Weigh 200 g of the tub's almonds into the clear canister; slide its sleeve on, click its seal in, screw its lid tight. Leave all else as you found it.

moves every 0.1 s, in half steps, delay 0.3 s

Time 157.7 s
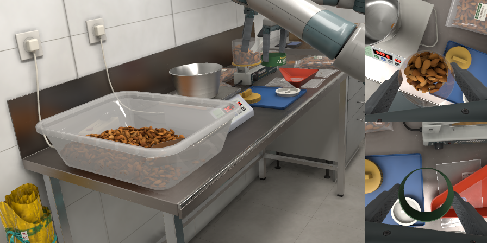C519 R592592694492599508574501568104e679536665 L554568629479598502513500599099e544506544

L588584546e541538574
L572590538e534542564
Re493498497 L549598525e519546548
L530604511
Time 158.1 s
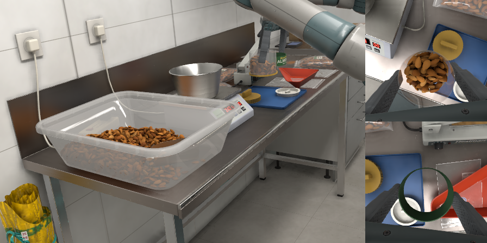C519 R592592694492599508574501568104e679536665 L570581639479598502513500599099e550511557

L515604504
L506600498
L502578499
L501554497
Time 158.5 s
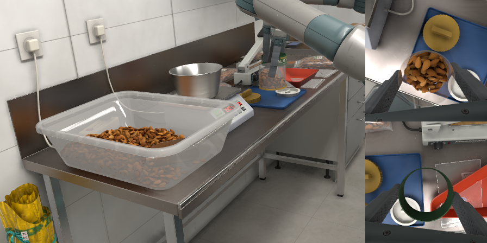C519 R592592694491599508574501568104e679536664 L578597643479598502513500599099e554517565

L501528497
hold
hold
hold
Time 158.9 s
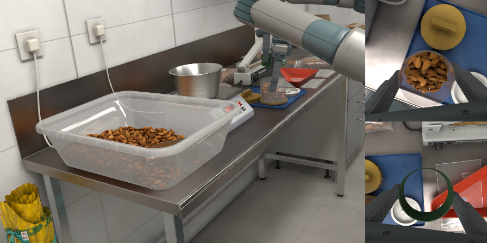C519 R592592694491599508573501568104e679536664 L578609643479598503513500599099e553525568

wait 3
R499498496 L498496497
hold
L497498495
hold
hold
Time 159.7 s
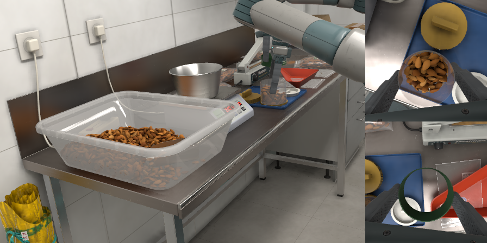C519 R592592694491599508574501568104e679536664 L578611643479598503513500599099e552526568

L501496497
hold
L502498499500500500516
hold
L501498497
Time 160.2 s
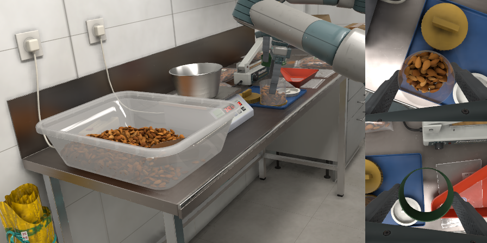C519 R592592694491599508574501568104e679536664 L578611643479598503513500599099e552526568

hold
L502490496
L505476497
L511448495
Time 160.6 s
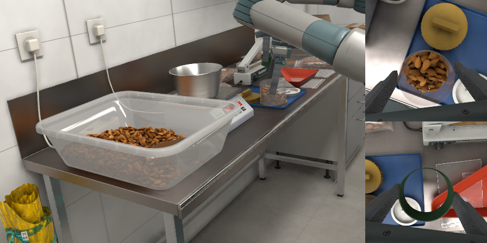C519 R592592694491599508573501568104e679536664 L578611643479598503513500599115e552526568

L513416491
R500496490 L506398477501492497500e506446474
R497496478 L485400457501484494500
R491496455 L458418429503472491500
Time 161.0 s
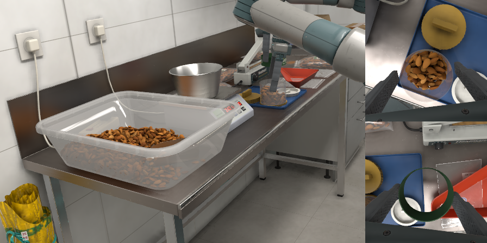C519 R591592694491599508574501568104e679536664 L578607643479598502513500599115e553524568

R483496427 L434438407504464488500
R476498402 L416450393503456486500
R472498386 L410456387501454484500
R473498377 L409458386501452484463e426494379
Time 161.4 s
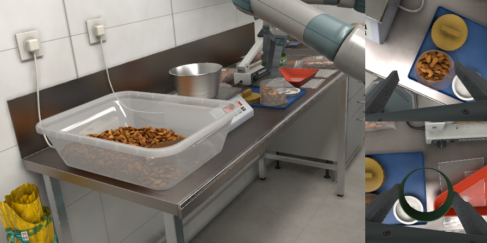C519 R591592691491599508574501568104e679535664 L576592636482598502504499600115e551516561

R475496376 L410460387503452483500e432496374
R475496376 L413462392501454484500e442500377
R474496375 L419466400501458484500e451506388
R473498377 L433470417501466487500
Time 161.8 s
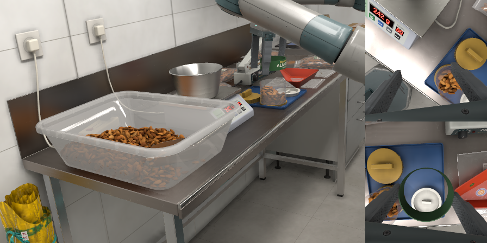C519 R587592676491599509574500568104e677534663 L563586621489599500482498598101e538513542

R475500379 L452478438502474492500
R481506399 L471484462499484496500
R488516430 L486492480
R495520462
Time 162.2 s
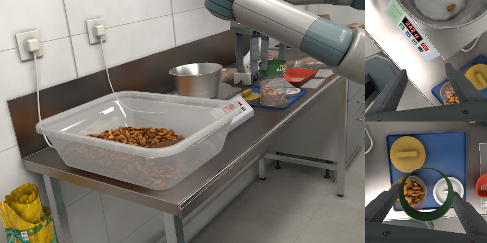C519 R582591654491599509574500568104e673531660 L549580604499600500457499590078e530513523

hold
hold
hold
hold
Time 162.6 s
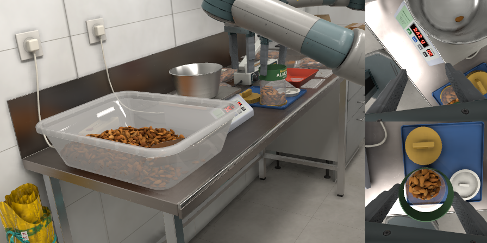C519 R579594643492599509574500568104e668531658 L546579600500600500453500588078e528513517

hold
hold
hold
R504498502 L504498499
R505498504e500496500 L506498501
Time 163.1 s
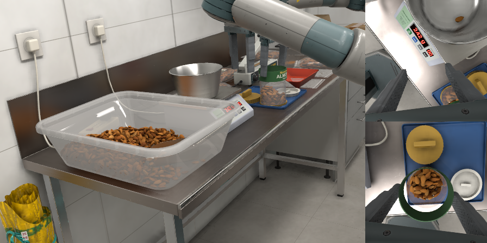C519 R579594642492599508573500568104e667532658 L546579600500600500453500588078e528513517

hold
hold
hold
hold
R502504499
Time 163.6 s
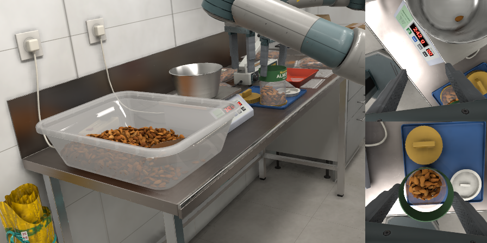C519 R580594643492599508574501568104e668531658 L546579601500600500453500588078e528513517

R502512499
R502522499
R500528500
R500540500
R503552501
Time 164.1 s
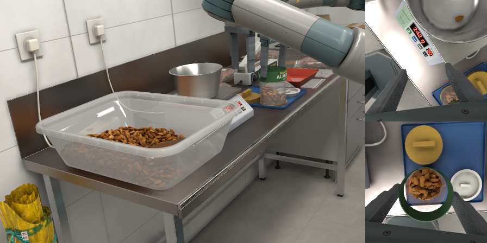C519 R580596643492599508574500568104e668531658 L546579601500600500453500588078e528513517

R502564499
R504572499
R503574501
R503572501
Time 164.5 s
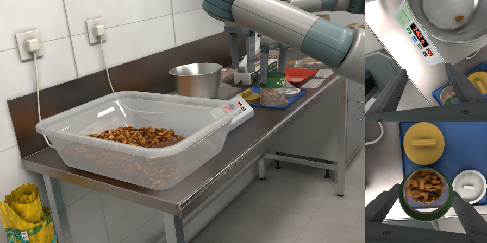C519 R579602643492599508574500568104e667534659 L546579601500600500453500588078e528513517

R502556499
R502540499
R502520499
hold
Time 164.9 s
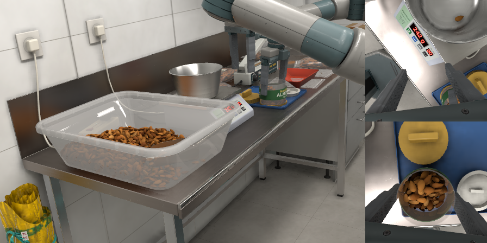C519 R579614643492599508574500568104e667541660 L546579601500600500453500588078e528513517

R503502498
hold
hold
hold
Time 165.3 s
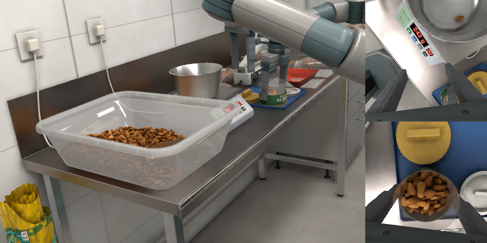C519 R579618643492599509574500568104e666544661 L546579601500600500453500588078e528513517

R503498501500500500510
hold
hold
hold
R502496499 L503498501500496500500
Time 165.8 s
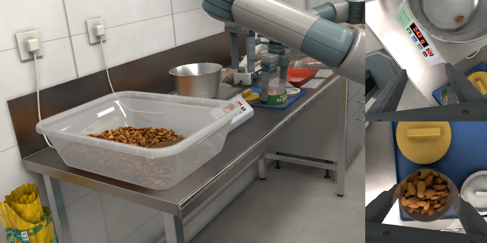C519 R579618643492599508573500568104e667544661 L546579601500600500453500588078e528513517

R502484499 L503498501500486500500
R502466499 L502498499500468500500
R502434499 L503496498500438500500
R506406501 L503496498500410500500e513480501
R511392509e510442490 L504496499501388502500
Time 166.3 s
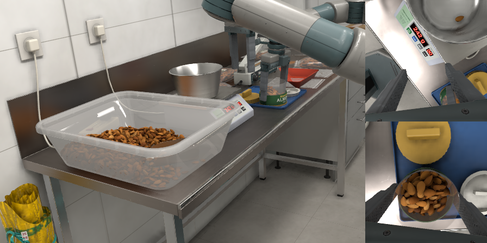C519 R579618643492599508573500568114e666544661 L546579601500600500451500587078e528513517

R524398520499498498500 L503498498501376502500
R543428545494496495500 L504498499501370502500
R565464569492492491460 L503498501500366500500e522466504
R579494589489492488460 L501498502500366500500
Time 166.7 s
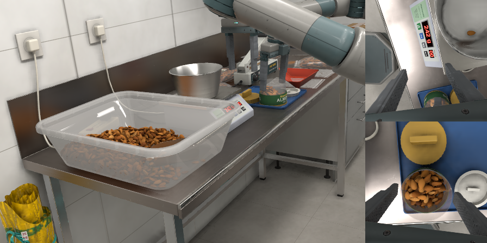C519 R579608643492599508573500568114e667537660 L546579601500600500425500567078e529510517

R586514596489490488460 L503498501500366500500
R578534585492492491472 L503496501500368500500
R564550568494494495500 L503496498500376500500e513486505
R543554545 L502496499500398500500
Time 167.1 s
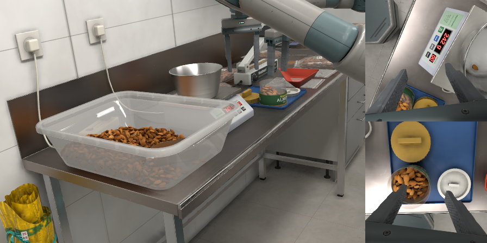C519 R586597650494600506572500570079e675534662 L546579600500600500400500502078e533505517

R528548529 L501498497500426500500
R513530515 L502498499501456502500
R506514505502500499500
L503498498
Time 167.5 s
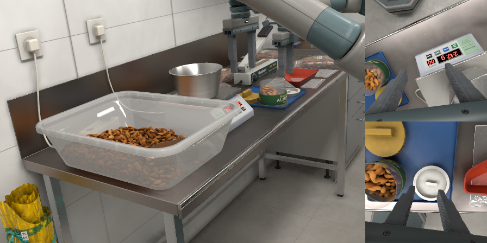C519 R598604664499600500569501573046e684540667 L546579601500600500427500431078e536501517

hold
hold
hold
hold
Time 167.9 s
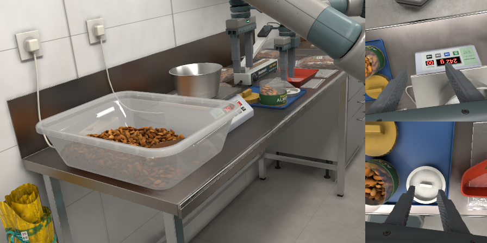C519 R600608666499600500568500573046e685542668 L546579601500600500442500419078e536500516

L501500497
R501498497
hold
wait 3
R503506498
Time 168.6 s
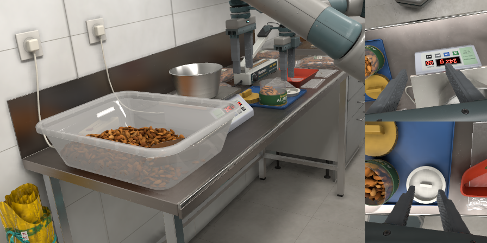C519 R600608666500600501569500573046e685542668 L546579601500600500442500419078e536500516

R502518499
R502538499e494518502
R502556499e495526503
R502566499
R502566499498500501500
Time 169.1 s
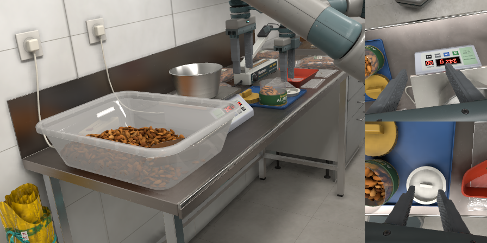C519 R600609666500600501569500573046e685543668 L546579600500600500442500419078e536500516

R502554499
R502536499
R502520499500500500500
hold
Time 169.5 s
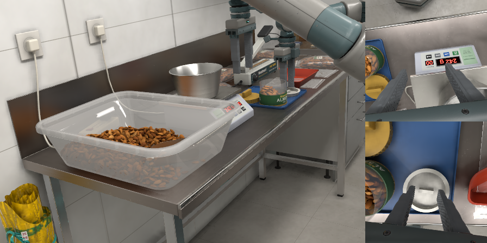C519 R600620666500600500569500573046e685547669 L546579601500600500442500419078e536500516

hold
hold
R502498499500500500460
R502498499500500500460
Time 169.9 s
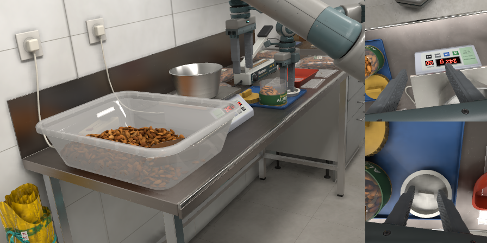C519 R600624666500600500569500573046e685550669 L546579600500600500442500419078e536500516

R502498499500500500465
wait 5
R502486499
R502472499
R502444499
R502418499
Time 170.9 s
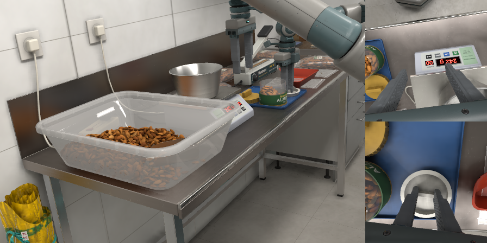C519 R600624666500600500569500573031e685550669 L546579601500600500442500419078e536500516

R503396498
R502386496
R494392487
R483406475
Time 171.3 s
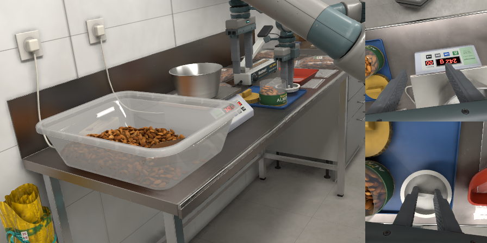C519 R599619666500600500569500573031e685547669 L546579601500600500442500419078e536500516

R464434455e453460474
R447460434
R434482419
R429492411
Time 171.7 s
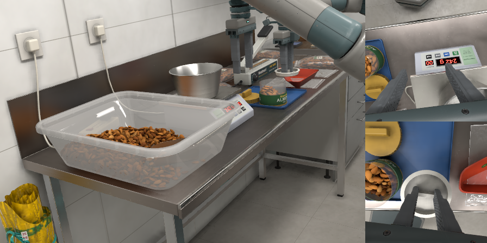C519 R599600665500600500569500573031e684538667 L546579601500600500442500419078e536500516

R427498409
R433504417
R452514438
R472520463
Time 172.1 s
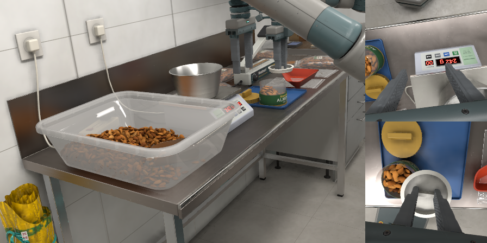C519 R589595654500600500569500573031e674534662 L546579600500600500442500419078e536500516

R490518485
hold
hold
R503498498
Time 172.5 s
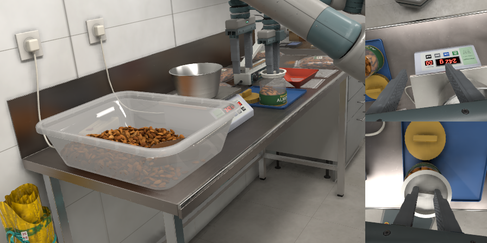C519 R580597643500600500569500573031e664534657 L546579600500600500442500419078e536500516

hold
hold
hold
hold
R503498501
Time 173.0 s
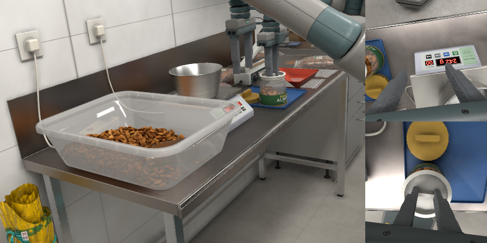C519 R579599643500600500569500573031e664535657 L546579600500600500442500419078e536500516

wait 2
R504506499
R504512499
R504522499
R503528501
R503534501
R503536501e498520504
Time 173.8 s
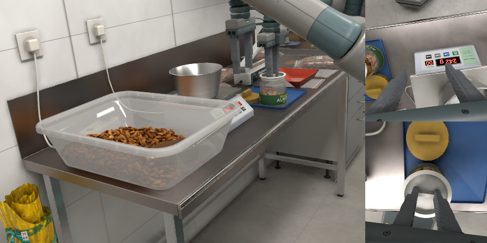C519 R580600643500600500569500573031e664536657 L546579600500600500442500419078e536500516

R502534499e497516502
R502532499
R502530499
R502536499
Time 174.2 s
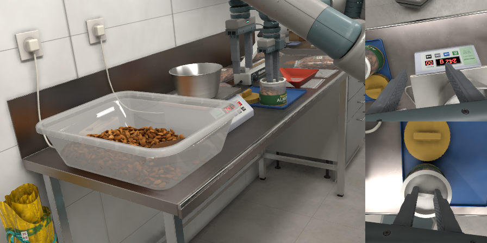C519 R580605643500600500569500573031e664539658 L546579600500600500442500419078e536500516

hold
hold
R502528499
R502520499
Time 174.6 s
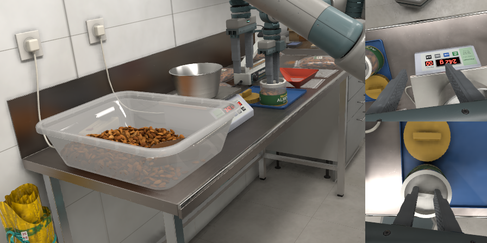C519 R580606643499600500569500573031e664539658 L546579600500600500442500419078e536500516

R502506499
R503492498
R503486498
R503480498
R503480498
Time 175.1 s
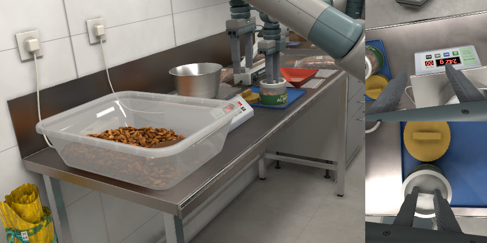C519 R580606643500600500569500573031e664539658 L546579600500600500442500419078e536500517

R503482498
hold
hold
hold
